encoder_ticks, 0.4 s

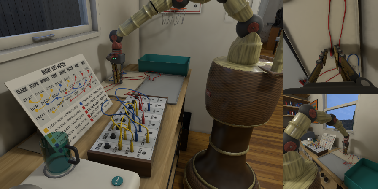R joints 14 41 45 39 0 55 110, 747 -179 875, -1 0 -100, 83 -56 0, 24. Torso joints 288. Base. Camera 687 1012 1318, -7 -90 -42, -100 8 0
2209,2509,2565,2495,2048,2669,3302,24,288,0,0,2048

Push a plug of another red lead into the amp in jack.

2207,2523,2566,2490,2050,2656,3302,24,288,0,0,2048
